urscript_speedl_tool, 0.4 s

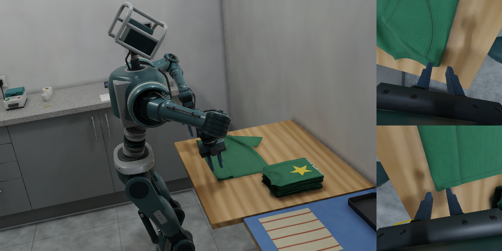R 24 901 1617, 14 99 3, 97 -14 22, 30. L -62 901 1993, 13 99 3, -97 13 -22, 30. Base. Camera 970, -4 39 92, 99 11 0

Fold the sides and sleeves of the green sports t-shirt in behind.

speedl(in_tool([-0.002, 0.034, -0.053, 0.12, 0.00, 0.00]), a=5) # right
rq_move(183) # right
speedl(in_tool([0.007, -0.036, -0.053, -0.10, 0.01, 0.00]), a=5) # left
rq_move(183) # left
set_base([0.000, 0.000, 0.000])
